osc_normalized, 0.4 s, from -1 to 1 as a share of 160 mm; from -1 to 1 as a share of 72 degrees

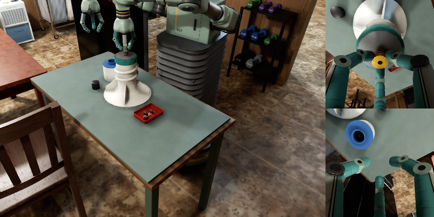R 451 -359 1043, -1 0 -100, 25 -97 -1, 40, tips 0 -28 146, 24 14 147, -25 14 147. L 491 -111 1016, 0 0 -100, -95 30 0, 22, tips 0 19 145, 16 -9 145, -17 -9 144. Base. Camera 1359 673 1550, -67 -43 -61, -56 83 3

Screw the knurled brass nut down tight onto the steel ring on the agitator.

[0.000, 0.000, 0.000, 0.000, 0.000, 0.000, 0.44, 0.000, 0.000, 0.000, 0.000, 0.000, 0.000, 0.000, 0.000, 0.000, 0.004, 0.000, 0.011, 0.000, -0.001, -0.005, 0.90, 0.000, 0.000, 0.000, 0.000, 0.000, 0.000, 0.000, 0.000, 0.000, 0.000, 0.000, 0.000]
